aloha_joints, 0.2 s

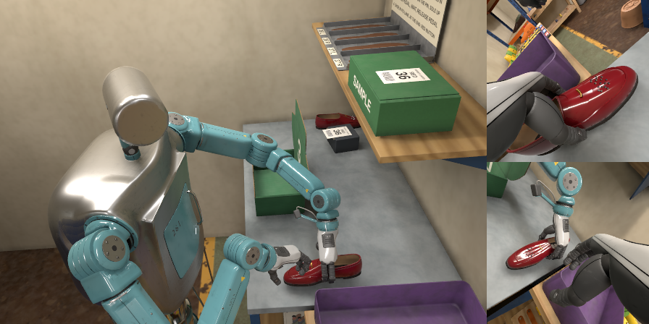R joints 37 25 -41 128 31 -89 25, 420 -61 1043, 9 6 -99, 81 58 11, 52, tips 15 13 124, 21 80 125, 4 80 125. L joints 66 24 -77 70 -91 54 137, 518 65 914, 0 4 -100, -19 98 4, 51, tips 15 -12 124, 20 -78 125, 4 -78 125. Torso joints 393. Base. Camera 476 -703 1901, -18 78 -60, 98 16 -8
[1.149, 0.417, -1.348, 1.219, -1.593, 0.948, 2.387, 0.53, 0.015, -0.012, 0.124, 0.020, -0.078, 0.125, 0.004, -0.078, 0.125, 0.651, 0.434, -0.723, 2.240, 0.537, -1.560, 0.430, 0.54, 0.015, 0.013, 0.124, 0.021, 0.080, 0.125, 0.004, 0.080, 0.125, 0.393, 0.000, 0.000, 0.000]

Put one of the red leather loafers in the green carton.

[1.215, 0.453, -1.333, 1.306, -1.582, 1.011, 2.465, 0.37, 0.018, -0.045, 0.117, 0.020, -0.056, 0.120, 0.004, -0.067, 0.122, 0.650, 0.434, -0.723, 2.241, 0.536, -1.560, 0.430, 0.54, 0.015, 0.013, 0.124, 0.021, 0.079, 0.124, 0.004, 0.080, 0.125, 0.393, 0.000, 0.000, 0.000]
